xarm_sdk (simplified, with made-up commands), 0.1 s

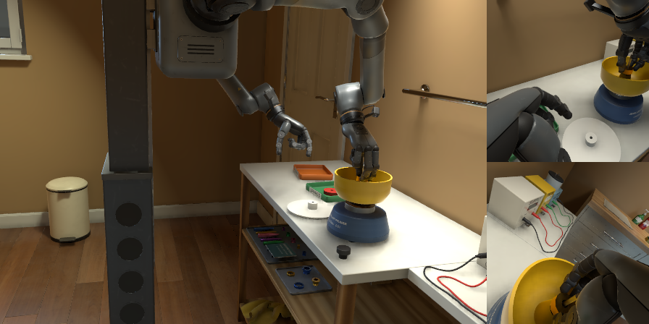R 495 -64 928, 0 0 -100, -3 -100 0, 27, tips 17 24 124, 25 68 124, 6 67 125, -13 42 57. L 388 191 929, -16 -52 -84, -98 18 7, 51, tips 17 0 124, 28 -92 125, 6 -44 75, -13 -41 66. Base. Camera -82 -1092 1248, 22 94 -25, 97 -22 3
right.set_servo_cartesian([495.4, -64.1, 928.2, 179.9, -0.2, -2.0])
right.set_gripper_position(243)
right.move_thumb(17.4, 23.6, 123.7)
right.move_index(25.4, 67.9, 124.5)
right.move_middle(5.6, 67.0, 124.9)
right.move_ring(-13.4, 41.6, 57.3)
left.set_servo_cartesian([388.3, 190.8, 929.3, 175.0, -32.5, -97.6])
left.set_gripper_position(453)
left.move_thumb(16.7, -0.1, 123.7)
left.move_index(27.7, -91.9, 125.4)
left.move_middle(5.6, -43.7, 74.9)
left.move_ring(-13.2, -40.7, 66.2)
base.move(0.0, 0.0, 0.0)

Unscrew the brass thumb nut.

right.set_servo_cartesian([495.1, -63.0, 927.1, 179.9, -0.2, -18.0])
right.set_gripper_position(305)
right.move_thumb(17.4, 19.6, 123.7)
right.move_index(26.4, 72.9, 124.5)
right.move_middle(5.6, 73.0, 124.8)
right.move_ring(-13.5, 41.6, 57.6)
left.set_servo_cartesian([388.4, 190.8, 929.0, 175.0, -32.5, -97.5])
left.move_thumb(16.9, -0.2, 123.7)
left.move_index(28.3, -92.0, 125.4)
left.move_middle(5.6, -43.7, 75.0)
left.move_ring(-13.3, -40.7, 66.3)
